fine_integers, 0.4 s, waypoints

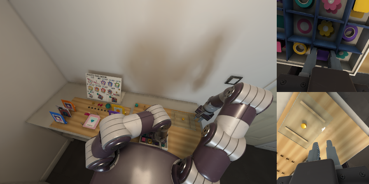R 443 -367 1025, 0 0 -100, -64 -77 0, 20. L 249 -86 878, 0 -1 -100, 0 -100 1, 31. Base. Camera 19 14 1712, 65 14 -74, 21 -98 0
44348,-36709,102500,-29531,10657,-70,1953,24901,-8596,87834,31324,-28,51,3053,0,0,0

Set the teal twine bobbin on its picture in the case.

44315,-36719,102517,-29531,10657,-75,1953,26161,-7630,91986,31326,-440,34,3896,18,22,4
